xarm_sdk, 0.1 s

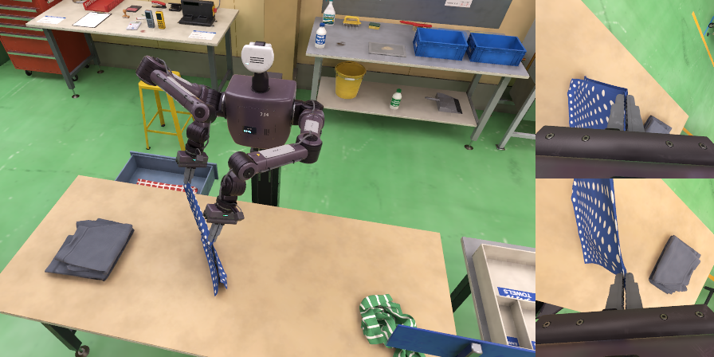R 453 -217 1184, 34 -21 -91, 51 -78 37, 3. L 697 -44 1185, 46 -29 -84, 45 -74 50, 3. Base. Camera 1370 258 2217, -69 -12 -72, -18 98 1
right.set_servo_cartesian([453.3, -216.9, 1184.2, 157.8, -9.2, 36.8])
right.set_gripper_position(21)
left.set_servo_cartesian([696.5, -43.8, 1184.5, 149.3, -12.1, 38.7])
left.set_gripper_position(20)
base.move(0.0, 0.0, 0.0)

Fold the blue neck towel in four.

right.set_servo_cartesian([479.6, -238.7, 1198.1, 155.1, -7.0, 41.1])
right.set_gripper_position(29)
left.set_servo_cartesian([710.3, -48.7, 1198.4, 145.9, -9.2, 42.3])
left.set_gripper_position(19)
base.move(0.1, 0.0, 0.0)
